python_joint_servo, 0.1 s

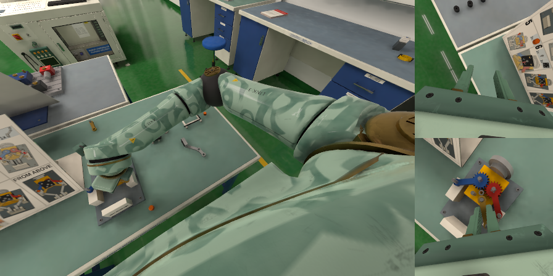R joints 83 0 -101 97 -148 76 35, 402 145 73, 29 35 -89, 76 -65 -1, 12. L joints 106 119 -89 126 -144 103 26, 279 596 231, 29 36 -89, 79 -61 1, 44. Torso joints 354. Base. Camera 120 -37 528, 47 -29 -83, -52 -85 0
right.servo_j([1.454, -0.003, -1.756, 1.693, -2.578, 1.334, 0.618])
right.gripper.move(0.012)
left.servo_j([1.842, 2.076, -1.552, 2.201, -2.505, 1.803, 0.456])
left.gripper.move(0.044)
torso.move(0.354)
base.move(0.000, 0.000, 0.000)

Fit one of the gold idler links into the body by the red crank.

right.servo_j([1.444, -0.004, -1.762, 1.684, -2.585, 1.325, 0.620])
right.gripper.move(0.000)
